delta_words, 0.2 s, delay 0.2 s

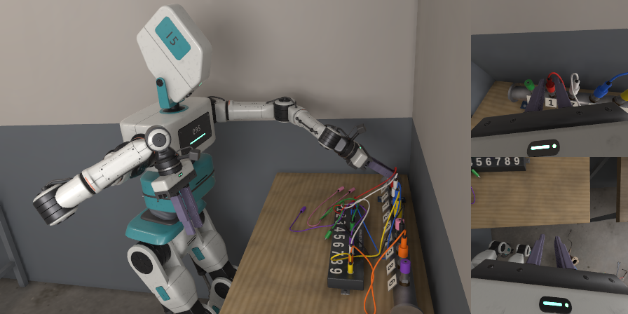R -181 610 1003, 22 97 -11, -44 0 -90, 27. L 461 688 1348, 80 60 -1, -1 0 -100, 25. Base. Camera 1659, -4 39 92, 99 11 0

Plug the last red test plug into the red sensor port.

R right 0 L left 4 up 2 near 1 tipaway 0 open 2 B500500500
